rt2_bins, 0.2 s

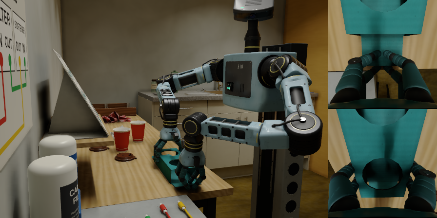R 387 -62 38, 0 -1 -100, 100 -2 0, 99, tips 18 -56 131, 19 59 131, -19 59 131, -19 -57 131. L 394 173 22, -1 -19 -98, -100 3 0, 3, tips 18 9 131, 19 -10 131, -19 -11 131, -19 10 131. Base. Camera 751 1012 415, -30 -94 -15, -95 30 1

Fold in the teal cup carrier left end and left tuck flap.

0 128 128 127 128 128 128 64 128 128 128 128 128 128 128 128 128 128 128 128 128 123 129 146 128 128 246 128 128 128 128 128 128 128 128 128 128 128 128 128 128 128
